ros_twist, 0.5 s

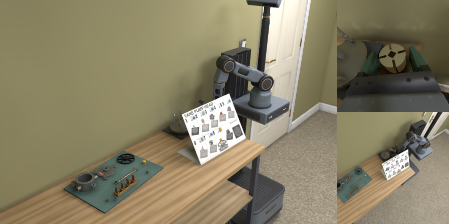R -235 -352 40, -88 -33 -33, -35 94 -1, 73. Base. Camera 1197 -1888 1097, -66 61 -43, 68 73 -2

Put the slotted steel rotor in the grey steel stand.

twist: {linear: {x: -0.011, y: -0.001, z: 0.018}, angular: {x: 0.06, y: -0.33, z: -0.26}}
gripper: {position: 0.074}
cmd_vel: {linear: {x: 0.000, y: 0.000}, angular: {z: 0.000}}
